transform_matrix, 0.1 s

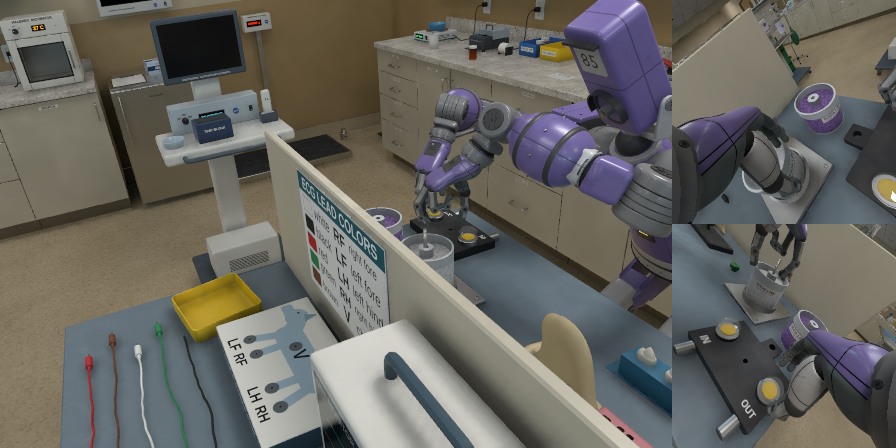R 458 -259 83, 0 0 -100, 89 45 0, 57, tips 15 10 125, 24 83 126, 7 83 125, -10 40 66. L 559 -49 149, 1 0 -100, -92 39 -1, 57, tips 15 -10 125, 24 -83 126, 6 -83 125, -10 -40 66. Base. Camera 1083 816 679, -28 -84 -47, -93 36 -10
right matrix: -0.453 0.892 0.003 0.458 0.892 0.453 -0.002 -0.259 -0.003 0.002 -1.000 0.083; gripper: 0.057; thumb: 0.015 0.010 0.125; index: 0.024 0.083 0.126; middle: 0.007 0.083 0.125; ring: -0.010 0.040 0.066
left matrix: -0.391 -0.920 0.011 0.559 -0.920 0.391 -0.002 -0.049 -0.002 -0.011 -1.000 0.149; gripper: 0.057; thumb: 0.015 -0.010 0.125; index: 0.024 -0.083 0.126; middle: 0.006 -0.083 0.125; ring: -0.010 -0.040 0.066
base: 0.000 0.000 0.000

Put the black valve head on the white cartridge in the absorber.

right matrix: -0.453 0.892 0.002 0.458 0.892 0.453 -0.002 -0.260 -0.003 0.001 -1.000 0.082; ring: -0.010 0.041 0.065
left matrix: -0.392 -0.920 0.006 0.515 -0.920 0.392 0.000 -0.077 -0.003 -0.005 -1.000 0.132; middle: 0.007 -0.083 0.125; ring: -0.010 -0.040 0.065
